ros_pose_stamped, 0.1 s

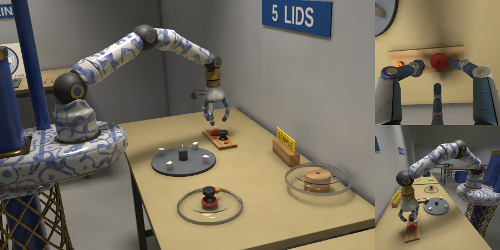R 635 194 84, -1 -1 -100, 57 82 -1, 63, tips 0 -40 147, 34 20 146, -34 20 146. Base. Camera 77 -1407 667, 25 91 -33, 96 -28 -7
pose: {position: {x: 0.6347, y: 0.1936, z: 0.0844}, orientation: {x: -0.298, y: -0.955, z: 0.004, w: 0.002}}
gripper: {position: 0.0632}
thumb: {thumb_x: 0.0000, thumb_y: -0.0397, thumb_z: 0.1465}
index: {index_x: 0.0343, index_y: 0.0197, index_z: 0.1465}
middle: {middle_x: -0.0343, middle_y: 0.0198, middle_z: 0.1464}
base: {forward: 0.0000, left: 0.0000, turn_left: 0.000}

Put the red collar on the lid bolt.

pose: {position: {x: 0.6357, y: 0.1938, z: 0.0789}, orientation: {x: -0.298, y: -0.955, z: 0.003, w: 0.002}}
gripper: {position: 0.0639}
thumb: {thumb_x: 0.0000, thumb_y: -0.0396, thumb_z: 0.1466}
index: {index_x: 0.0345, index_y: 0.0196, index_z: 0.1461}
middle: {middle_x: -0.0346, middle_y: 0.0196, middle_z: 0.1461}
base: {forward: -0.0001, left: -0.0001, turn_left: 0.000}
